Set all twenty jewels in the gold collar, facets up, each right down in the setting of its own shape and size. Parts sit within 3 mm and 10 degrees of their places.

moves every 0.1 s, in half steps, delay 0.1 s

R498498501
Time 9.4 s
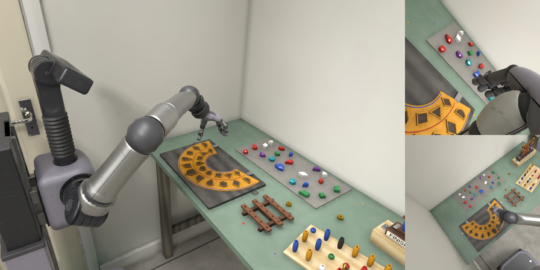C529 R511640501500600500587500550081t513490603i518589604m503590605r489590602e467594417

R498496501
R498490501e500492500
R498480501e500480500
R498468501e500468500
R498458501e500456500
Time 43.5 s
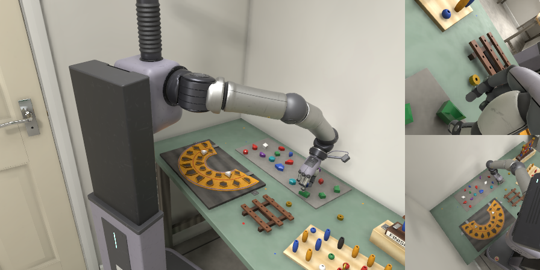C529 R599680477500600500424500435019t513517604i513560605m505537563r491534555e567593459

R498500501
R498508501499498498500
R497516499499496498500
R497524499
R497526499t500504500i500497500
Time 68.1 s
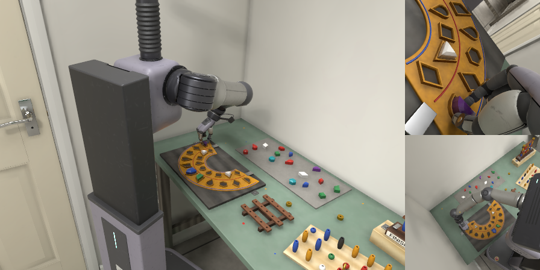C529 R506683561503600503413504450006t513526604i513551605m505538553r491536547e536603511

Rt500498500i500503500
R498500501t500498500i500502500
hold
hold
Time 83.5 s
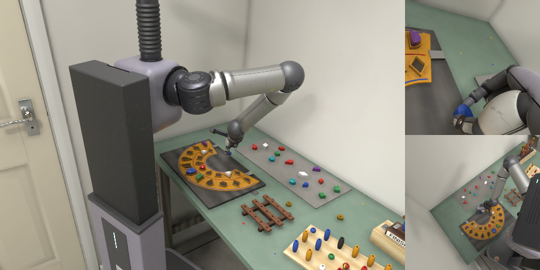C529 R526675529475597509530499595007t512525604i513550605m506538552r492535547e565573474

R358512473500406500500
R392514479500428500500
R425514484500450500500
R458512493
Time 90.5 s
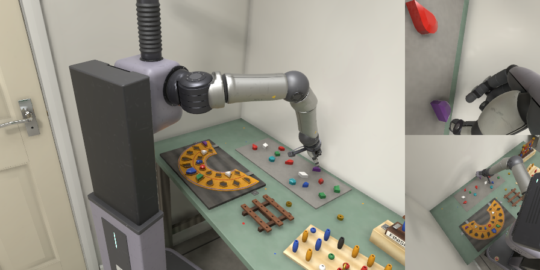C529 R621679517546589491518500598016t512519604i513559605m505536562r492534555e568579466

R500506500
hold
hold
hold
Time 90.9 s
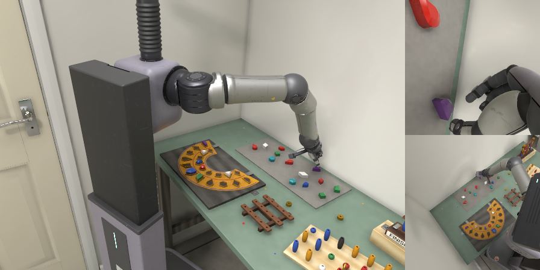C529 R622680517547588492518500598016t512519604i513559605m505536562r492534555e568581467

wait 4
R496496501
hold
hold
R497498499
hold
hold
R498508501500504500500
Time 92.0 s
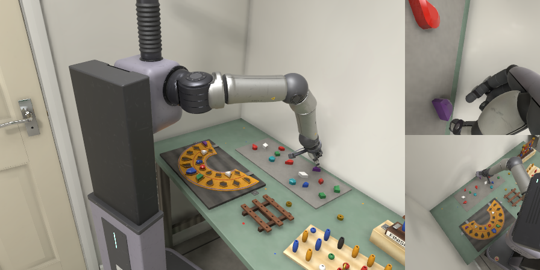C529 R622680517547588492518500598016t512519604i513559605m505536562r492534555e567581467

R498518501500506500500
R498526501
R500528500500504500500t500504500i500497500
R500524500t501510500i501490500
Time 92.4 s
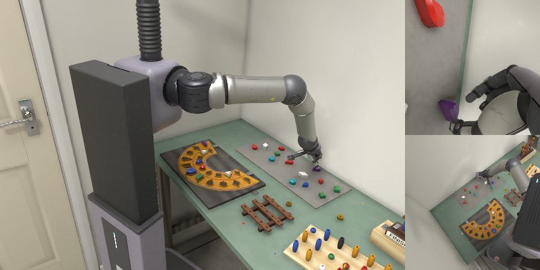C529 R622683517546588490521500598016t512519604i513559605m505536562r492534555e567582468

R500516500500502500500t501504500i501497500
R498510501t500501500i500498500
Rt500503500i500496500
Ri500496500
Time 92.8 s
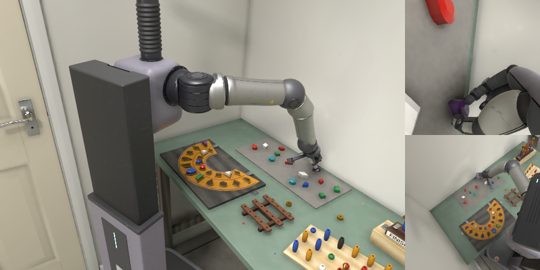C529 R622686517546588490522500598008t513525604i513554605m505536562r492534555e567586469

Ri500496500
Rt500502499i500497499
Rt500507498i501492498m500500499r500500499
Rt501512496i502488495m500500497r500500497
hold
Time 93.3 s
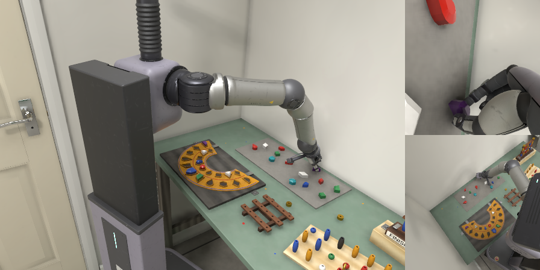C529 R622686517546588490522500598005t513527604i513551605m505536562r492534555e567586469

R497494499t501513496i502488496m500500497
R497484499m500500497r500500498
R496472499r500500498
R491460499500502500500m500500497r500500498
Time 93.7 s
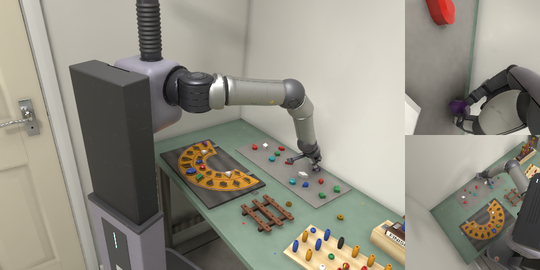C529 R622686517546588490522500598004t513527604i513550605m505536558r492534552e567585469

R480450498500504500500
R453450490500512500500t502513496m500500498r500500498
R422456481500522500500e482410542
R389468469500534500500m500501498r500501498e473412557
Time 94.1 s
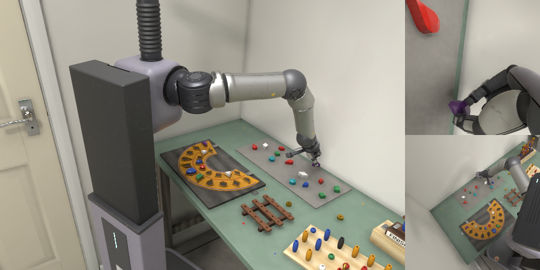C529 R619679517545588489524499597004t512527604i513550605m506536555r492534550e567577471

R364478458497542499500e467426566
R349488451497548499500
R340494447495550497500
R337498446496550499500r500501499
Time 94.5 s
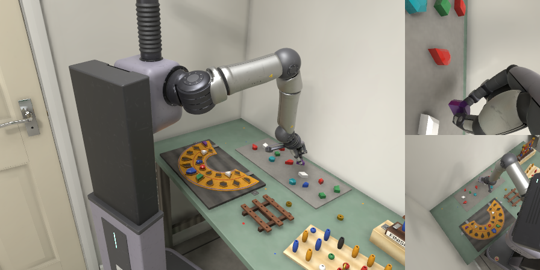C529 R600675512542589482542499591004t513527604i513550605m506537553r492535548e562564480

R336498449496548499500
R335500451497548499500e480518549
R335504453497548499500
R347508456497544499500
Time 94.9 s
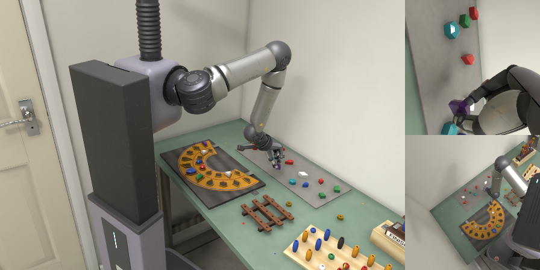C529 R574675504536588470565499576004t513527604i513550605m506537553r492536547e558563489

R363510461497540499500
R395512469498530501500
R428514479498520501500
R460512488
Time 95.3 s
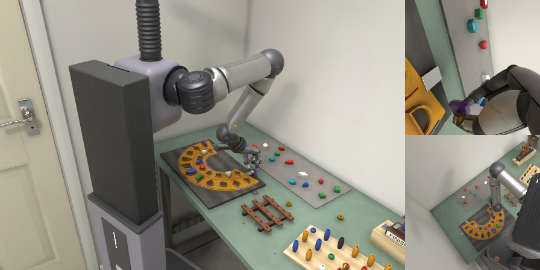C529 R552676497529588462581500559004t513527604i513550605m506537553r492536547e555571496

R482510495
R492506501500502500500
hold
hold
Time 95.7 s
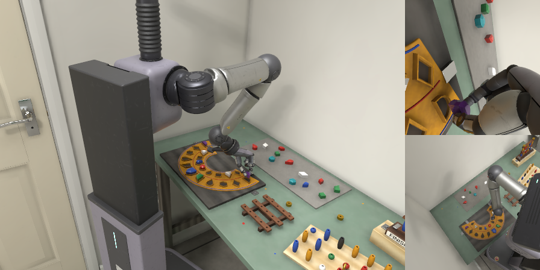C529 R547678495527588460583500556004t513527604i513550605m506537553r492536547e554575498

hold
hold
R499502498
R499506498500502500500
R499510498502504499500
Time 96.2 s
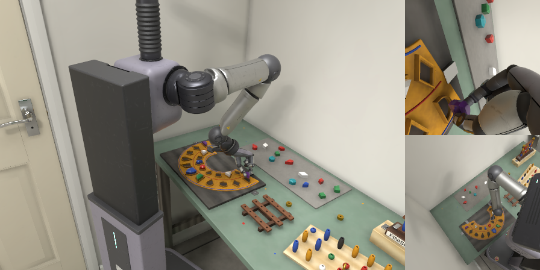C529 R547679496527588460583500555004t513527604i513550605m506537553r492536547e554575498

R498512501
R498512501
R498514501
R498514501
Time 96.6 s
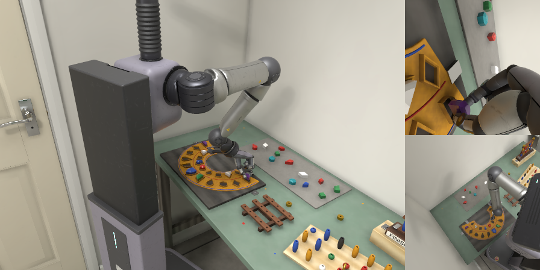C529 R547681495526588460584499554004t513527604i513550605m506537553r492536547e554577498

R498514501
R498510501
R498506501
hold
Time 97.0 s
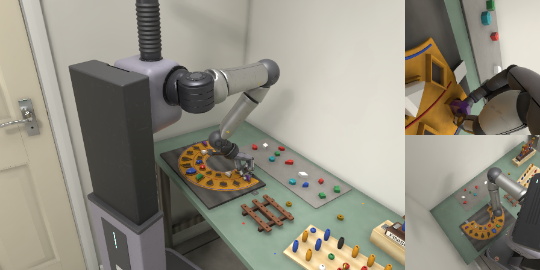C529 R547683495526588460584499554004t512528604i513551605m506537553r492536547e554579499

hold
hold
Rt501506498i501494498
Rt501500500i500499500
Rt500498500i500501500
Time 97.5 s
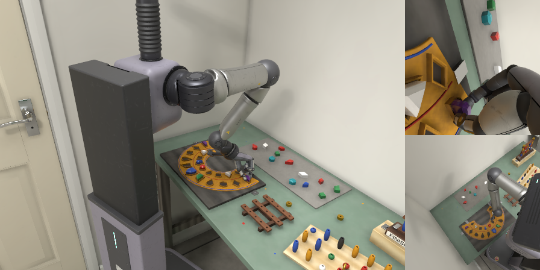C529 R547683495526588460584499554004t512528604i513551605m506537553r492536547e554580499

Rt500497500i500502500
R498500501t500496500i500503500
Ri500503500
Ri500503500
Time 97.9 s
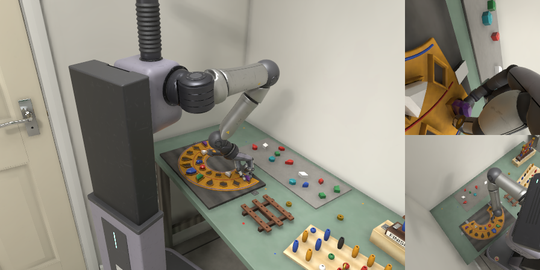C529 R547683495526588460584499554009t512524604i513554606m506537553r492536547e554580499

hold
Rm500500501r500499501
Rm500499505r500499504
Rt501499500m500499506r500498505
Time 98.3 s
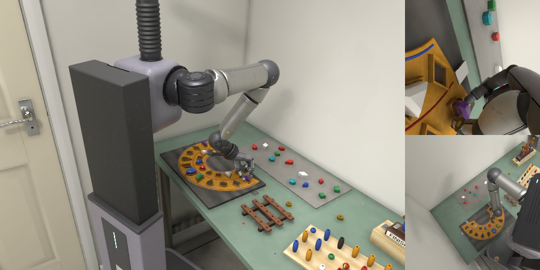C529 R547683495526588460584499554012t512523604i513557606m506537554r492535548e554580499

Rm500498504r500499505
Rm500499503r500499504
R498496501m500500502r500500503
R498492501r500500502
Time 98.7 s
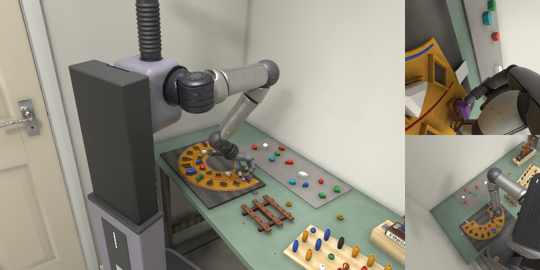C529 R547683495526588460584499554012t513522604i513557606m506535559r492534554e554580499

R498484501m500500502
R503476501503502501500m500500502
R511466503
R535464505508504506500t500495500i500505500m500501501
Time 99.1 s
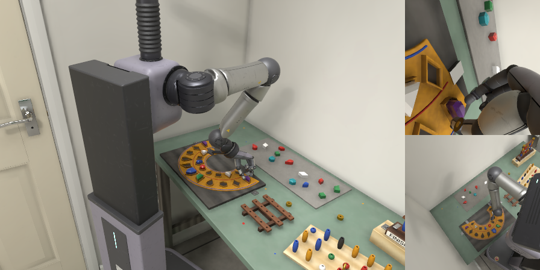C529 R547681496526588461584499554012t513522604i513557606m506535562r492534555e554578499

R571464510516506510500e534432432
R613470518523508513500e543426402
R651478524531512517500e545430380
R678488528536514520500e540450373
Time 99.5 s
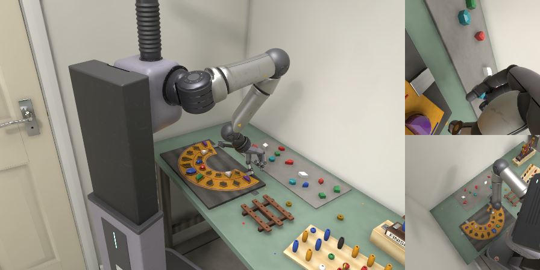C529 R559676498519593468586500551019t513517604i513561606m506536562r492534555e558569490

R691494530540514520500e535474375
R688500529540514520500
R675506527537512517500
R643512520532510515500
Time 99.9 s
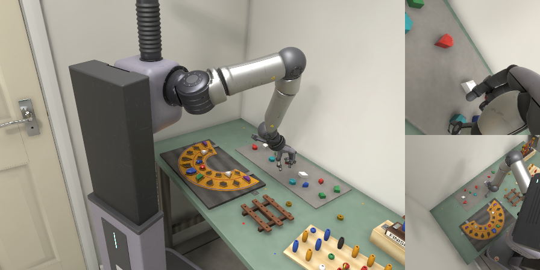C529 R588676504506599487590500543020t513517604i513562606m506536562r492534555e564563471

R604516514522508510500
R564516509515506506500
R531514505
R511510503
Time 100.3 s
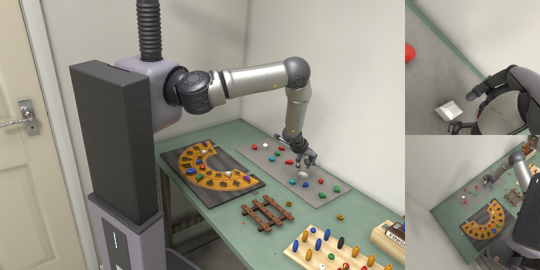C529 R605679506500600499592501539020t513517604i513562606m506536562r492534555e567568466

R503506501502500499500
hold
hold
hold
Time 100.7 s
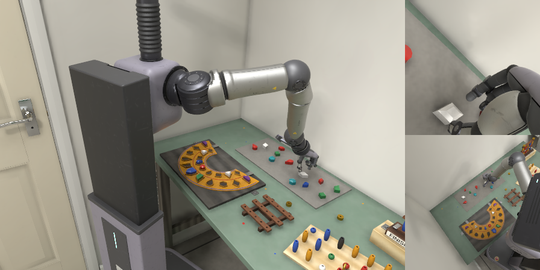C529 R606680506500600500592500539020t513517604i513562606m506536562r492534555e567570465

hold
R496508501
R496518501
R496526501
R498528501t500504501i500495500
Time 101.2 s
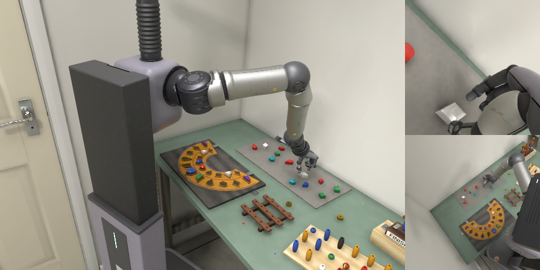C529 R606682507500600500592500539020t513517604i513562606m506536562r492534555e567572465

R498522501t500505501i500494500
R498516501t500505500i500494500
R497510499t500506500i500494500
R498504501t500503499i500497499
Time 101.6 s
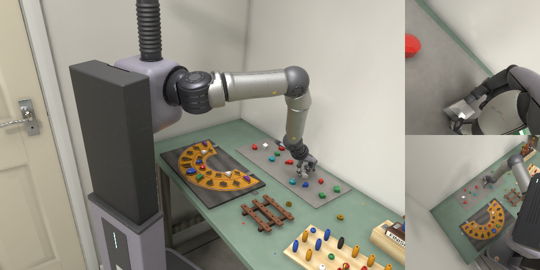C529 R606685507500600500592500539012t513522605i513556606m506536562r492534555e567575466

Rt501507498i501493498m500500499r500500499
Rt501512496i502489496m500500497r500500497
Rt501513496i502488496
Rm500500497
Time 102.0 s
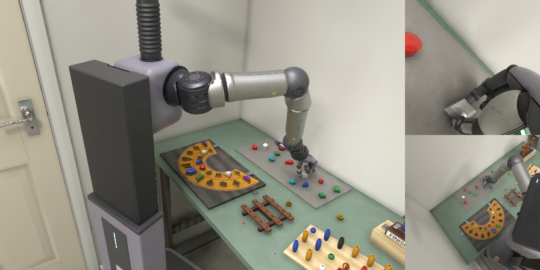C529 R606686507500600500592500539009t513524604i513554605m506536561r492534553e567576466

Rm500500497r500500498
Rr500500498
R497496499m500500497r500500498
R497486499
R497472499m500500497r500500498
R491458499500502500500
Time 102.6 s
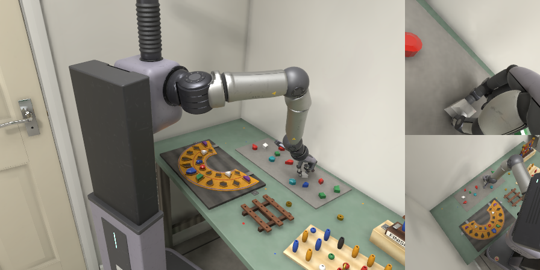C529 R605686507500600500592500539008t513524604i513554605m506537556r492534550e567576466

R477450495500506500500
R446450488500514500500m500501499r500501499e495452478
R413456478500524500500
R374470470500536500500
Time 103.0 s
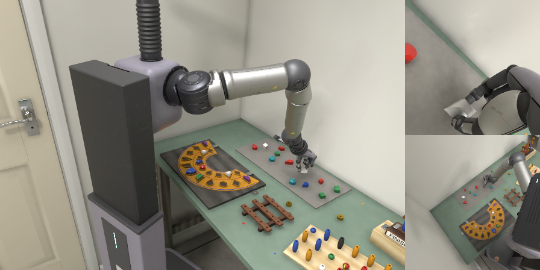C529 R603679506500600500593500537009t513524604i513554605m506537554r492534548e567569465

R345482463500544500500
R324490459500548500500m500500499r500501499
R317494457497550499500
R315498455498552501500
